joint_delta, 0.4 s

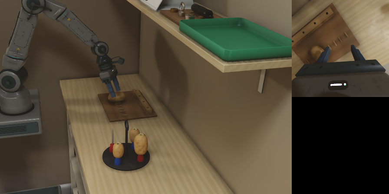R joints 18 15 10 121 -22 28 39, 528 -98 120, 30 -17 -94, -49 -87 0, 67. Torso joints 522. Camera 181 -1718 875, 27 86 -43, 96 -28 4

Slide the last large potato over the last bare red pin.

R536507591484587566311500
